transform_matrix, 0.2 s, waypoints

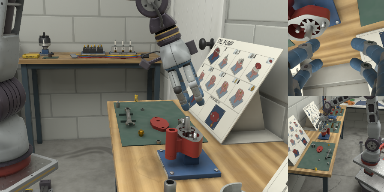R 475 -521 145, 12 -39 -91, 96 29 1, 46, tips 19 -32 147, 18 31 147, -18 31 147, -18 -31 146. Camera -215 -723 343, 87 42 -26, 44 -90 2
matrix: -0.265 0.956 0.124 0.475 0.874 0.293 -0.389 -0.521 -0.408 0.005 -0.913 0.145; gripper: 0.046; thumb: 0.019 -0.032 0.147; index: 0.018 0.031 0.147; middle: -0.018 0.031 0.147; ring: -0.018 -0.031 0.146

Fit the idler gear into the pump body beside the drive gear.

matrix: -0.165 0.983 0.077 0.527 0.909 0.182 -0.375 -0.502 -0.383 0.008 -0.924 0.131; gripper: 0.050; thumb: 0.019 -0.033 0.147; index: 0.018 0.033 0.146; middle: -0.018 0.033 0.146; ring: -0.018 -0.033 0.146
